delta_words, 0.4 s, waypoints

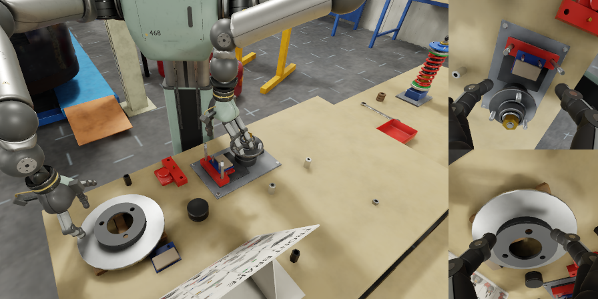R -363 598 390, 16 99 6, -24 -2 97, 71, tips 0 -45 145, 23 103 129, 0 43 147, -23 103 129. L -1 532 641, -2 100 -4, -76 1 65, 81, tips 0 52 145, 23 -98 133, 0 -47 147, -23 -97 134. Base. Camera 707, 1 67 74, 100 -1 0

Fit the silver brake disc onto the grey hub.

R right 7 down 4 tipaway 0 open 1t500500500i500500500m500500500r500499500 L left 26 up 15 near 47 tipaway 3 ccw 36 close 6t500496500i500495496m500502500r500494495 B500500500
